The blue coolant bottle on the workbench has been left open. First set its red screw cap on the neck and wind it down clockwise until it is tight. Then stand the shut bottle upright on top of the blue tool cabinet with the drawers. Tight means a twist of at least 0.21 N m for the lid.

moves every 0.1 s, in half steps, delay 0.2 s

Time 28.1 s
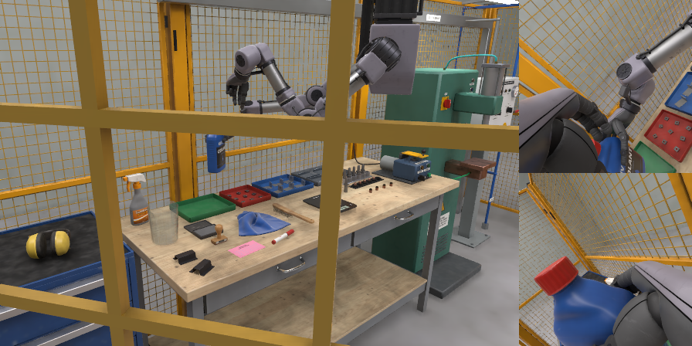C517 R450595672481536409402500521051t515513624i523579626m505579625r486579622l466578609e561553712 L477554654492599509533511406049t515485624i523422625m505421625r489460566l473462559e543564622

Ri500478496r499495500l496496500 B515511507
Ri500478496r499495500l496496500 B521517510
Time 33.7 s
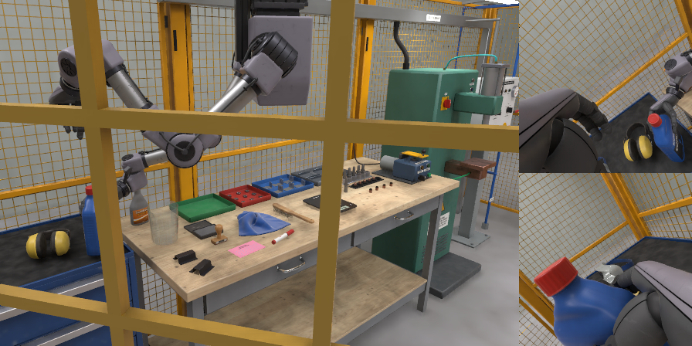C517 R359633560510536407401499489051t515513624i523579626m505579625r486579621l465578609e448579622 L374554514490599506565511425049t515485624i523422625m505421625r489460566l473462559e448564508

Ri500478496r498495499l495496500
R498500501i500478496r498495499l494496500
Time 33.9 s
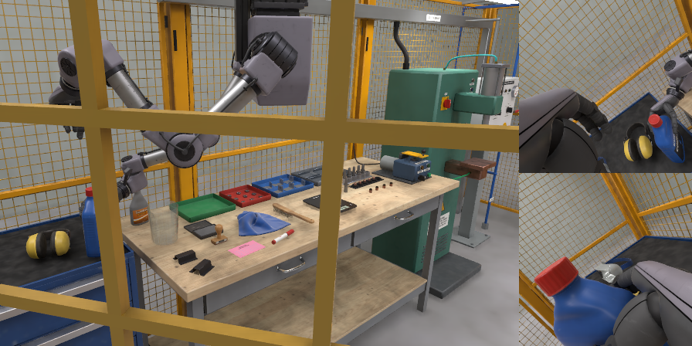C517 R359635560510536407401499489051t515513624i523579626m505579625r486580622l465578609e447578623 L374554514490599506565511425049t515485624i523422625m505421625r489460566l473462559e448564508

Ri500478496r498495499l495495500
Ri500478496r498495499l495495500
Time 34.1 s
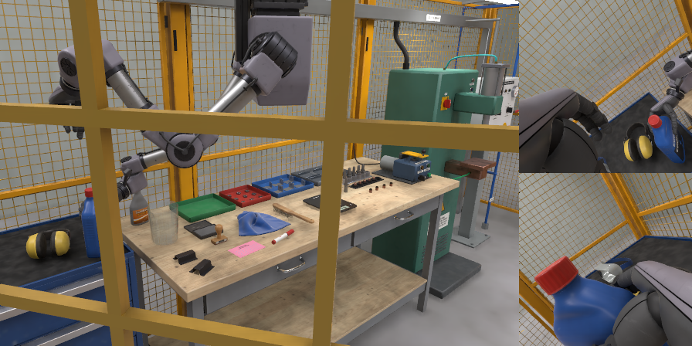C517 R359635560510536407401499489051t516513624i523579626m505579625r486579622l466577609e446578623 L374554514490599506565511425049t515485624i523422625m505421625r489460566l473462559e448564508

R500502500t503534491i500483497m500490497r499497500l497497500
R500500500t501512499i500494500m500496500r499499500l499499500
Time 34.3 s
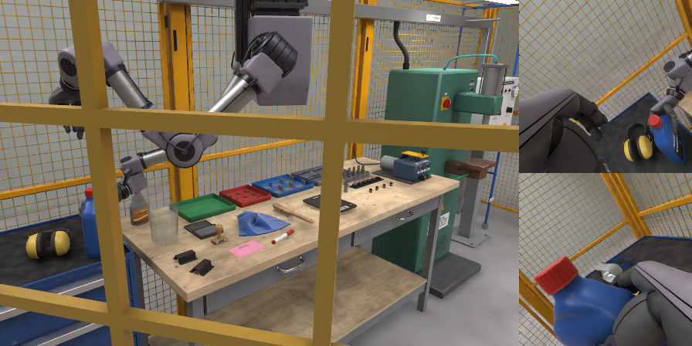C517 R359635560510536407401499489051t516513624i523579626m505579625r486579622l466577609e446578623 L374554514490599506565511425049t515485624i523422625m505421625r489460566l473462559e448564508

Rt499500500i500501500m500501500r500501500l500501500
Rt500499500
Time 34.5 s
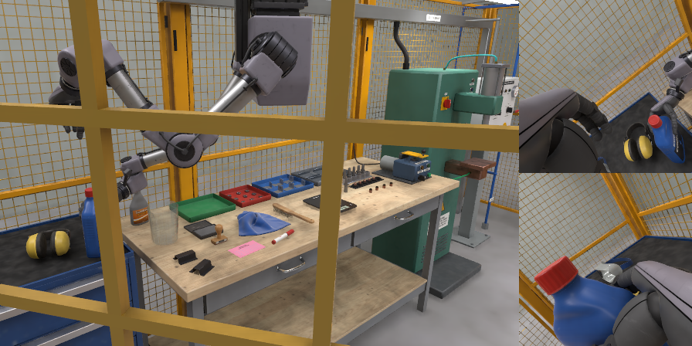C517 R359635560510536407401499489051t516513624i523579626m505579625r486579621l466577609e446578623 L374554514490599506565511425049t515485624i523422625m505421625r489460566l473462559e448564508

Ri500501500m500501500r500501500l500502500
Rt501501500i500501500m500501500r500502500
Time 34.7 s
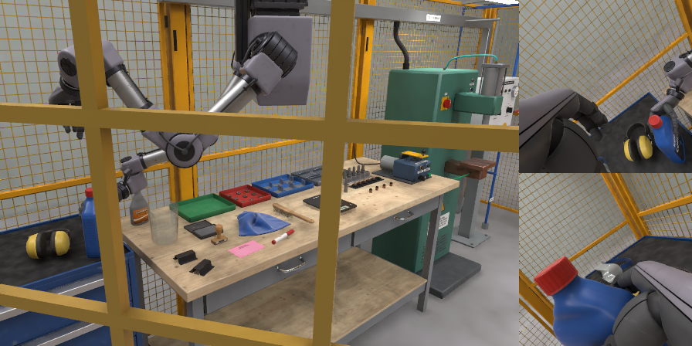C517 R359635560510536407401499489054t516511625i523580626m505580626r486580622l465578609e446578623 L374554514490599506565511425049t515485624i523422625m505421625r489460566l473462559e448564508

R501500502t501499500i500503500m500503500r500503500l499503500
R499494510t500495499i501506500m500506500r499507500l499504500
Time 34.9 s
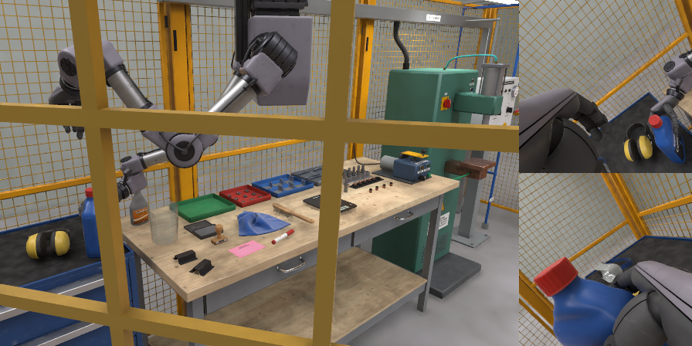C517 R359635560510536407401499489056t515510624i524581626m505581625r486580621l465579609e446578623 L374554514490599506565511425049t515485624i523422625m505421625r489460566l473462559e448564508

R497484521t500492499i501509500m500509500r499509500l498507500
R495470536t499492500i501510500m500510500r499511500l498509500
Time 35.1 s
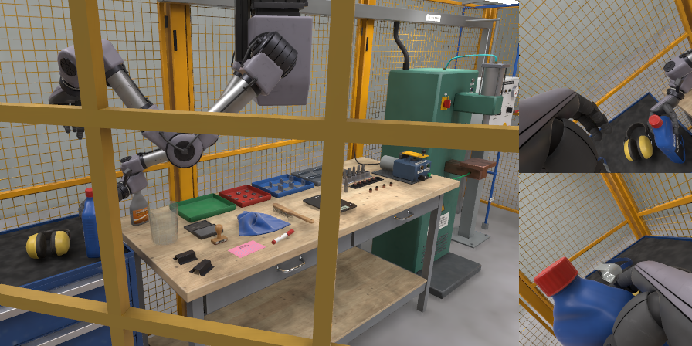C517 R359635560510536407401499489057t516510624i524582626m505582625r486582622l465580609e446578623 L374554514490599506565511425049t515485624i523422625m505421625r489460566l473462559e448564508

R494458551t499493501i501510500m500511500r499511500l498509499
R492444566t499493501i501510500m500511500r499510500l498508498
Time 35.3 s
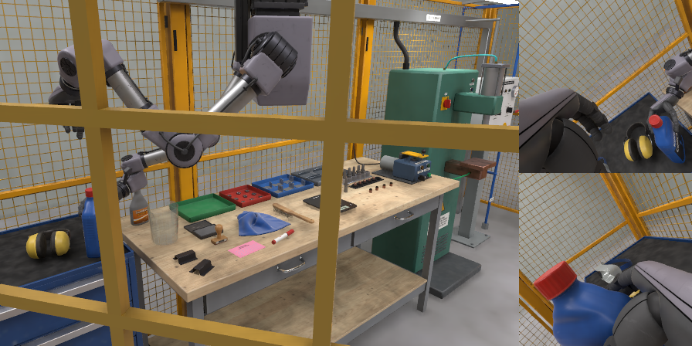C517 R359633562510536407401499489066t516506624i524587626m505587626r486587622l464584609e448579624 L374554514490599506565511425049t515485624i523422625m505421625r489460566l473462559e448564508

R491434572t500493500i501508500m500509500r499508500l499506497
R489428573m500504500r500504500
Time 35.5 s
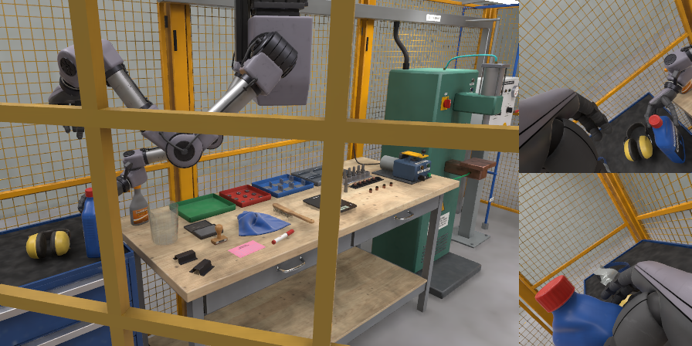C517 R358629567510536407401499489078t515501624i525594626m505594626r485594622l463591608e451581626 L374554514490599506565511425049t515485624i523422625m505421625r489460566l473462559e448564508

R492428569t500498500i500500499r500501500
R492436559i500498500m500498500r500498500
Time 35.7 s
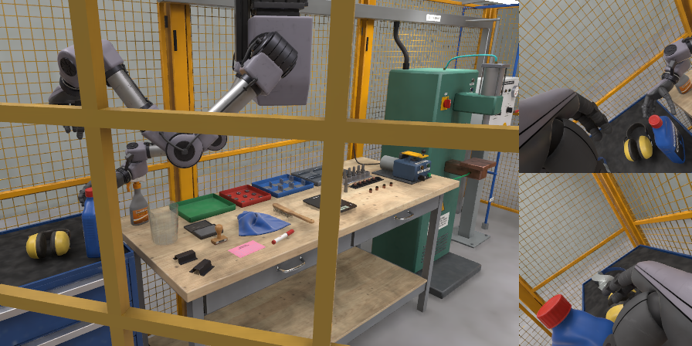C517 R357622574510536407401499489089t515496625i525601626m505600626r484600622l462594607e454583631 L374554514490599506565511425049t515485624i523422625m505421625r489460566l473462559e448564508

R493448549i500498500
R495464534
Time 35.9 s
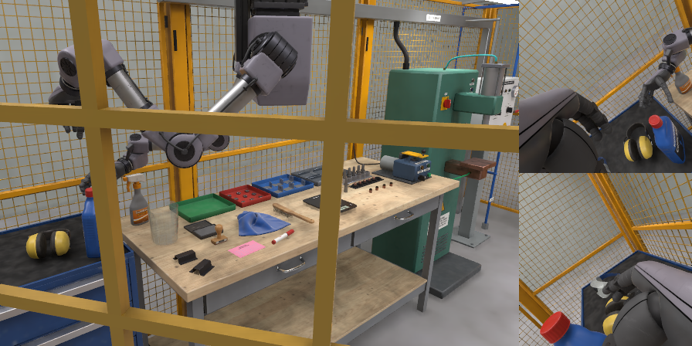C517 R357615582510536407401499489092t515494624i525601626m505602626r484601622l462594607e456584635 L374554514490599506565511425049t515485624i523422625m505421625r489460566l473462559e448564508

R497478521
R499488510
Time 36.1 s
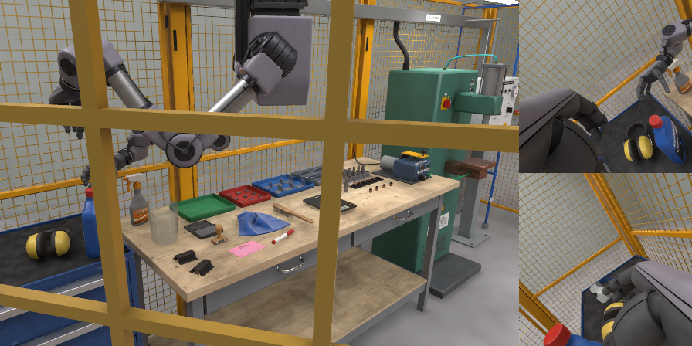C517 R356609587510536407401499489091t515494625i525600625m505600626r484600622l462593607e457584640 L374554514490599506565511425049t515485624i523422625m505421625r489460566l473462559e448564508

hold
hold
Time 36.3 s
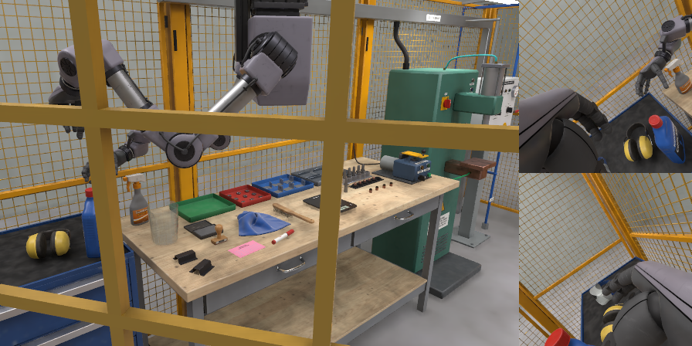C517 R356607590510536407401499489091t515494625i525599626m505600626r484600622l462593607e457584642 L374554514490599506565511425049t515485624i523422625m505421625r489460566l473462559e448564508

hold
hold
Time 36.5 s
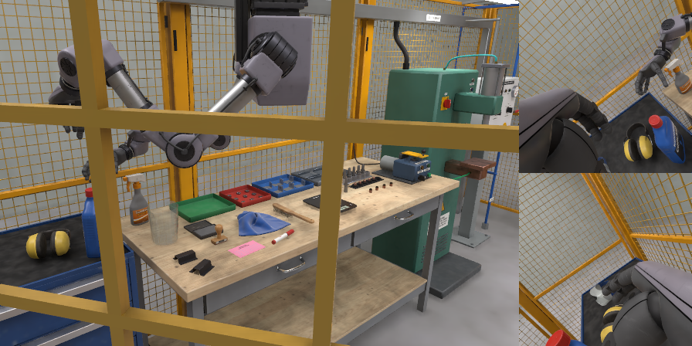C517 R356606590510536407401499489091t515494625i525599626m505600626r484600622l462593607e457584642 L374554514490599506565511425049t515485624i523422625m505421625r489460566l473462559e448564508

hold
R501500502
R503500501
hold
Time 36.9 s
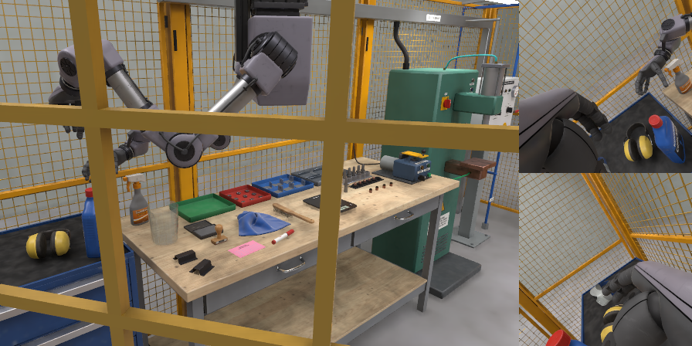C517 R356606590510536407401499489091t515494625i525599626m505600626r484600622l462593607e457584642 L374554514490599506565511425049t515485624i523422625m505421625r489460566l473462559e448564508

hold
R500500500
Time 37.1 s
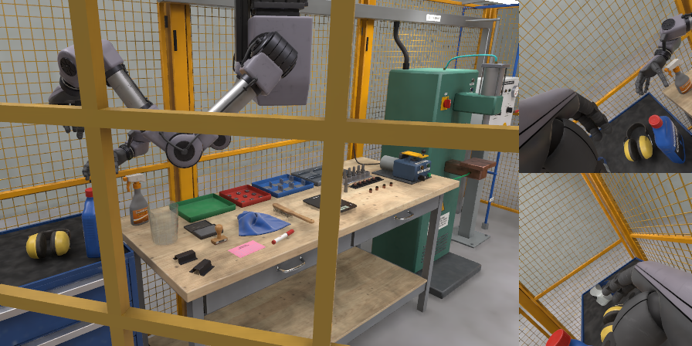C517 R356606590510536407401499489091t515494625i525599626m505600626r484600622l462593607e457584642 L374554514490599506565511425049t515485624i523422625m505421625r489460566l473462559e448564508

hold
hold
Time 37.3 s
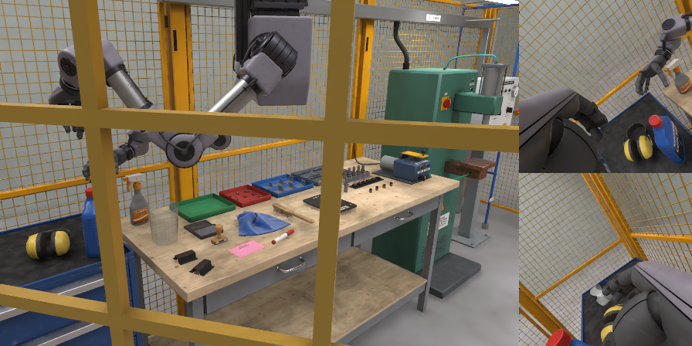C517 R356606590510536407401499489091t515494625i525599626m505600626r484600622l462593607e457584642 L374554514490599506565511425049t515485624i523422625m505421625r489460566l473462559e448564508

hold
hold
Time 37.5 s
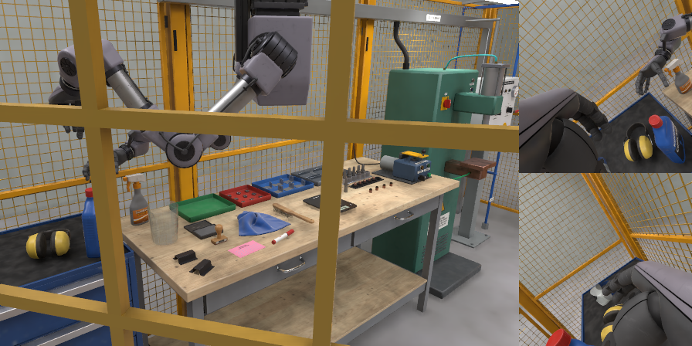C517 R356606590510536407401499489091t515494625i525599626m505600626r484600622l462593607e457584642 L374554514490599506565511425049t515485624i523422625m505421625r489460566l473462559e448564508

hold
hold
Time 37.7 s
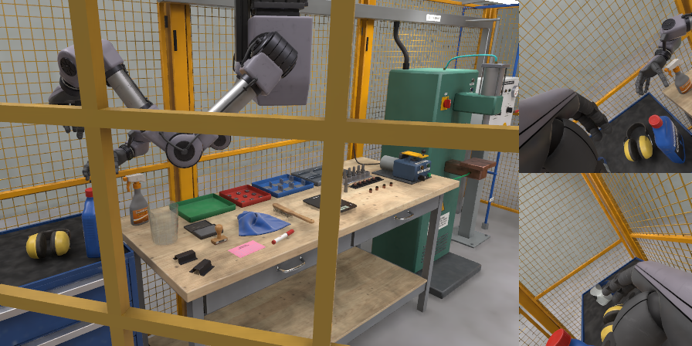C517 R356606590510536407401499489091t515494625i525599626m505600626r484600622l462593607e457584642 L374554514490599506565511425049t515485624i523422625m505421625r489460566l473462559e448564508

hold
hold
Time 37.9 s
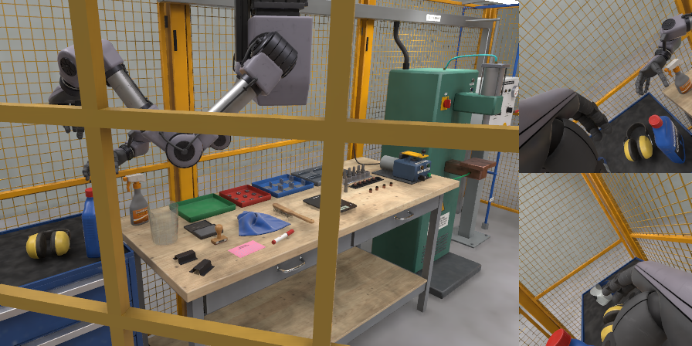C517 R356606590510536407401499489091t515494625i525599626m505600626r484600622l462593607e457584642 L374554514490599506565511425049t515485624i523422625m505421625r489460566l473462559e448564508

done
